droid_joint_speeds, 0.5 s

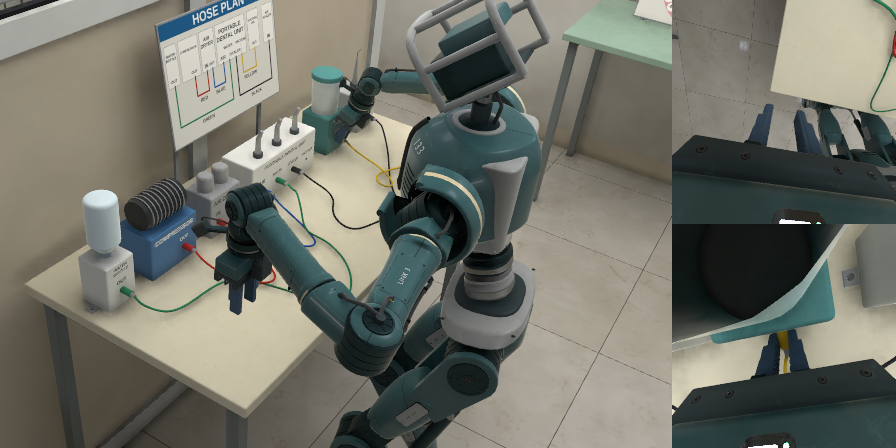R joints 25 76 -36 87 71 -60 19, 467 -532 850, 35 -7 -94, -19 -98 0, 13. L joints 129 94 -114 125 -84 101 -160, 316 401 1026, 4 -2 -100, -19 -98 1, 31. Torso joints 396. Base. Camera -159 1399 1977, 25 -78 -57, -93 -36 8

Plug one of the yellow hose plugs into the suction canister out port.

[-0.07, 0.07, 0.01, 0.08, 0.03, 0.05, 0.05, 1.00, 0.01, 0.02, 0.01, 0.01, 0.00, 0.01, 0.00, 0.72, 0.000, 0.001, 0.000, 0.003]
